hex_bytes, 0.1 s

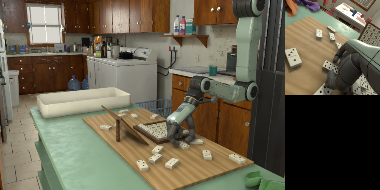R 161 425 971, 8 99 -13, -89 1 -45, 17, tips 22 31 129, 23 81 131, 8 53 89, -13 48 80. Camera 446, 0 22 98, 100 0 0

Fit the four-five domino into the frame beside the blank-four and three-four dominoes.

800800800800800800E2F8068208008077E0800800800800800800800
